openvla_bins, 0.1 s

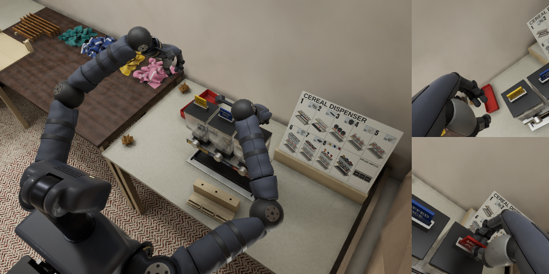R 176 -41 1186, 6 59 81, 60 -67 44, 4, tips 16 39 124, 24 58 125, 7 58 125, -10 43 56, -22 42 51. L -113 -233 1160, 6 62 78, -60 65 -47, 20, tips 15 -29 124, 24 -64 125, 6 -65 125, -10 -41 66, -21 -39 60. Base. Camera 1337, -5 -62 -78

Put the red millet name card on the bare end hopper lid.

128 123 121 128 128 128 32 128 126 128 128 129 128 128 130 128 128 128 129 128 128 128 128 128 128 128 128 128 54 128 128 128 128 128 128 128 128 128 128 128 128 128 128 128 128 128 128
